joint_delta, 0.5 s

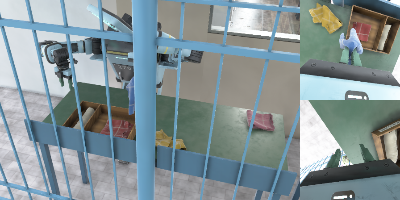R joints 127 61 -77 114 100 -105 -110, 454 -301 139, 0 1 -100, 25 97 1, 58. L joints 153 37 -83 103 103 -102 67, 494 164 305, 34 0 -94, 0 -100 0, 9. Torso joints 344. Base. Camera 1873 616 1170, -79 -22 -58, -27 96 0

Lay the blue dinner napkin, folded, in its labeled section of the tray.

L513562526603526488546496 B500500500
